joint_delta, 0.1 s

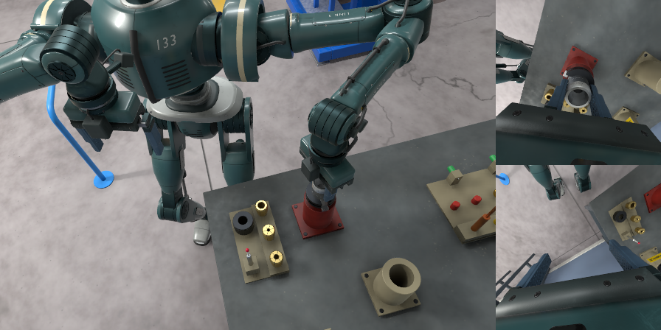R joints 108 7 -72 93 -70 109 -88, 351 34 300, 0 0 -100, 0 100 0, 110. L joints 17 100 -11 124 101 -90 -23, 321 398 150, -1 0 -100, 81 58 -1, 39. Torso joints 429. Base. Camera 709 359 810, -54 -16 -83, -14 99 -9

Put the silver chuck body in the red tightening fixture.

R500501500503500499501500 L504503480505493515501488
